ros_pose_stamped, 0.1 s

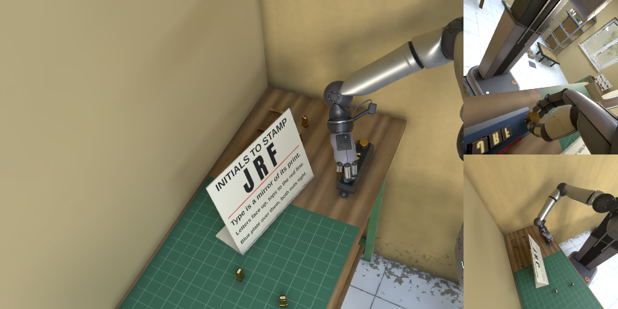R 298 -357 60, -1 0 -100, -19 98 0, 16, tips 13 26 104, 20 55 105, 6 54 105, -8 36 47. Base. Camera 325 428 1023, 22 -64 -74, -98 -18 -13
pose: {position: {x: 0.2981, y: -0.3575, z: 0.0603}, orientation: {x: 0.094, y: -0.996, z: 0.002, w: 0.004}}
gripper: {position: 0.0159}
thumb: {thumb_x: 0.0127, thumb_y: 0.0256, thumb_z: 0.1044}
index: {index_x: 0.0203, index_y: 0.0547, index_z: 0.1051}
middle: {middle_x: 0.0056, middle_y: 0.0536, middle_z: 0.1050}
ring: {ring_x: -0.0083, ring_y: 0.0356, ring_z: 0.0473}
base: {forward: 0.0000, left: 0.0000, turn_left: 0.000}

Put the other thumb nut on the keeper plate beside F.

pose: {position: {x: 0.2975, y: -0.3588, z: 0.0561}, orientation: {x: 0.094, y: -0.996, z: 0.002, w: 0.004}}
gripper: {position: 0.0011}
thumb: {thumb_x: 0.0137, thumb_y: 0.0384, thumb_z: 0.1005}
index: {index_x: 0.0192, index_y: 0.0483, index_z: 0.1035}
middle: {middle_x: 0.0054, middle_y: 0.0475, middle_z: 0.1029}
ring: {ring_x: -0.0083, ring_y: 0.0357, ring_z: 0.0472}
base: {forward: -0.0001, left: 0.0000, turn_left: 0.000}
